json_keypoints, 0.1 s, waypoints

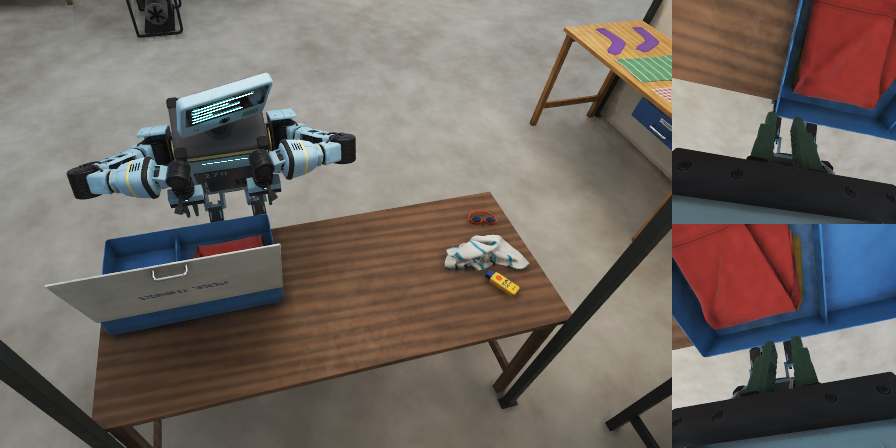R 376 -141 309, -13 0 -99, -1 -100 0, 18. L 381 119 310, -14 1 -99, -1 -100 -1, 18. Base. Camera 1532 45 1488, -63 19 -75, 25 97 3
{"right": {"points": [391.5, -141.6, 428.3, 375.8, -121.9, 309.4, 375.4, -160.3, 309.3]}, "left": {"points": [397.6, 118.3, 429.0, 380.8, 100.1, 310.0, 381.3, 138.3, 310.2]}, "base": [0.0, 0.0, 0.000]}

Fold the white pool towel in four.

{"right": {"points": [391.4, -142.0, 428.6, 375.6, -122.3, 309.7, 375.1, -160.7, 309.6]}, "left": {"points": [398.7, 118.4, 428.6, 381.8, 100.1, 309.6, 382.3, 138.3, 309.8]}, "base": [1.5, 23.5, 0.000]}
